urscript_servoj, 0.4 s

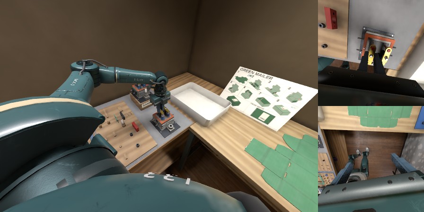R joints -13 131 40 98 -46 102 -147, 367 -310 493, 0 0 -100, 0 -100 0, 110. L joints 85 60 -99 95 -94 76 110, 471 335 126, 0 0 -100, 96 -27 0, 15. Torso joints 478. Base. Head 38 42. Camera 95 51 583, 58 46 -67, 62 -79 0
servoj([-0.2315, 2.2878, 0.6976, 1.7156, -0.8106, 1.7719, -2.5727]) # right
rq_move(0) # right
servoj([1.4828, 1.0487, -1.7322, 1.6559, -1.6367, 1.3348, 1.9198]) # left
rq_move(220) # left
set_torso([0.478])
set_base([0.000, 0.000, 0.0000])
set_head([0.6639, 0.7341])

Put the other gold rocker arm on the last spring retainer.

servoj([1.4625, 1.0417, -1.7373, 1.6451, -1.6473, 1.3120, 1.9190]) # left
rq_move(231) # left
set_head([0.6615, 0.7334])
